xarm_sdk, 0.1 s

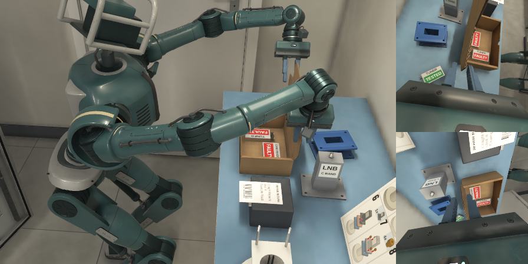R 583 -157 194, 0 24 -97, -100 0 0, 24. L 585 171 171, 0 -64 -77, -100 0 0, 24. Base. Camera 359 -1038 935, -5 76 -64, 100 7 1
right.set_servo_cartesian([582.6, -157.3, 193.9, 179.8, 14.1, -90.3])
right.set_gripper_position(182)
left.set_servo_cartesian([584.7, 170.6, 171.2, -180.0, -39.7, -90.2])
left.set_gripper_position(187)
base.move(0.0, 0.0, 0.0)

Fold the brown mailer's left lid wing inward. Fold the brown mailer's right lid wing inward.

right.set_servo_cartesian([583.1, -150.3, 192.1, 179.8, 14.2, -90.4])
left.set_servo_cartesian([583.9, 164.7, 164.9, -180.0, -39.8, -90.2])
base.move(-0.2, 0.2, 0.0)
